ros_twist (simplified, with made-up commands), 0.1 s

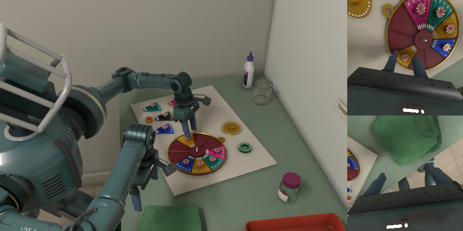R 349 45 153, 0 0 -100, 0 -100 0, 110. L 360 435 61, 19 -5 -98, -19 -98 1, 39. Base. Camera 672 -566 963, -28 73 -62, 94 33 -3

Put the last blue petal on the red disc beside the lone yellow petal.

right_twist: {linear: {x: 0.000, y: 0.000, z: 0.000}, angular: {x: 0.00, y: 0.00, z: 0.00}}
right_gripper: {position: 0.110}
left_twist: {linear: {x: -0.234, y: 0.073, z: -0.004}, angular: {x: 0.02, y: 0.33, z: 0.64}}
left_gripper: {position: 0.039}
cmd_vel: {linear: {x: 0.000, y: 0.000}, angular: {z: 0.00}}
